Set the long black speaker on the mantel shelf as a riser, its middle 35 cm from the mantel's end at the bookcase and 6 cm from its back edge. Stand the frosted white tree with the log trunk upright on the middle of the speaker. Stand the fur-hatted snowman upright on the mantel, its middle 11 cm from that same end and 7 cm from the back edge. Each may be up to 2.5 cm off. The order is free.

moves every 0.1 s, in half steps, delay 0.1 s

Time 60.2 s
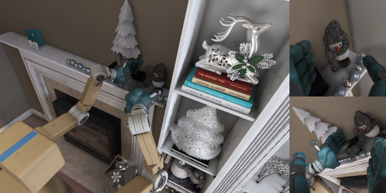C541 R506640429496508600565576497157t500404681i543593684m514593684r486593684l457593684e530712348 L510657478585528544538524411123t500576681i543427684m514427684r486427684l457427684e417712440

hold
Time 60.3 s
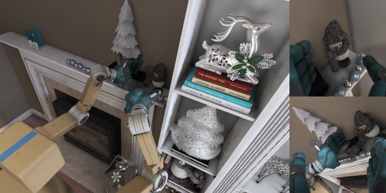C541 R506640429496508600565576497157t500404681i543593684m514593684r486593684l457593684e530712348 L510657478585528544538524411123t500576681i543427684m514427684r486427684l457427684e417712440

done
